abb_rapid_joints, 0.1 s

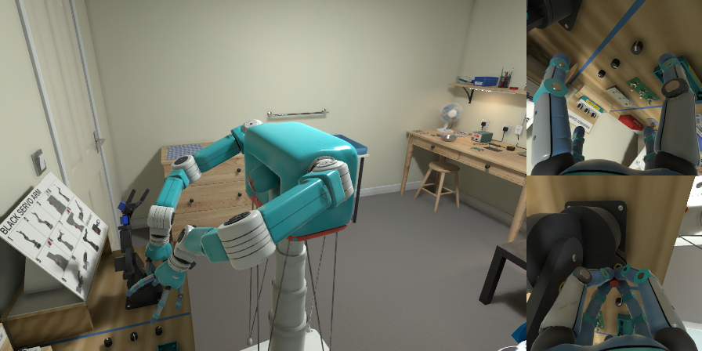R joints 70 14 -74 70 61 -80 -58, 500 -11 901, 18 -2 -98, -61 78 -12, 8, tips 0 -9 122, 9 0 123, 0 12 122, -12 0 123. L joints 79 43 -99 106 -141 59 -86, 517 144 934, 57 -6 -82, -82 10 -57, 126, tips 0 73 123, 73 0 123, 0 -73 123, -73 0 123. Torso joints 539. Base. Camera 504 897 1595, -37 -85 -38, -92 39 0
T_ROB_R: MoveAbsJ [69.8,13.6,-73.6,70.0,60.5,-79.8,-58.0], vmax, fine, tool0;
T_ROB_R: g_MoveTo 8.1;
T_ROB_R: Set_thumb [0.0,-9.5,122.1];
T_ROB_R: Set_index [9.0,0.0,123.0];
T_ROB_R: Set_middle [0.0,12.0,122.4];
T_ROB_R: Set_ring [-12.5,0.0,122.6];
T_ROB_L: MoveAbsJ [79.2,43.4,-99.1,106.0,-140.8,59.2,-85.6], vmax, fine, tool0;
T_ROB_L: g_MoveTo 126.1;
T_ROB_L: Set_thumb [0.0,72.8,123.1];
T_ROB_L: Set_index [72.8,0.0,123.4];
T_ROB_L: Set_middle [0.0,-72.8,123.1];
T_ROB_L: Set_ring [-72.8,0.0,123.1];
Set_torso [538.9];
Set_base [0.0,0.0,0.0];

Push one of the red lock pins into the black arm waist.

T_ROB_R: MoveAbsJ [69.6,13.8,-73.7,70.3,60.5,-79.8,-57.9], vmax, fine, tool0;
T_ROB_R: g_MoveTo 0.0;
T_ROB_R: Set_thumb [-1.0,-1.3,117.8];
T_ROB_R: Set_index [-5.0,5.0,115.0];
T_ROB_R: Set_middle [-5.0,-8.0,110.4];
T_ROB_R: Set_ring [8.6,5.0,110.5];
T_ROB_L: Set_thumb [0.0,72.7,123.1];
T_ROB_L: Set_index [72.7,0.0,123.5];
